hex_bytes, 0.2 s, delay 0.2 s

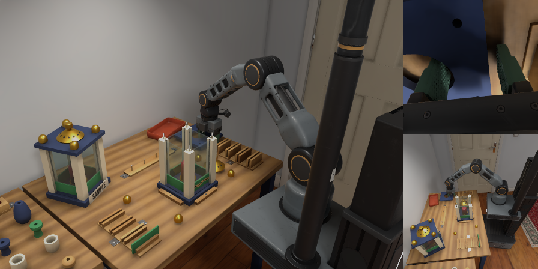R 43 717 1276, -1 100 0, 76 1 -65, 60. Base. Camera 1516, 1 48 88, 100 -2 0

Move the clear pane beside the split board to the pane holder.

7DD80D65F800800800BE2800800800
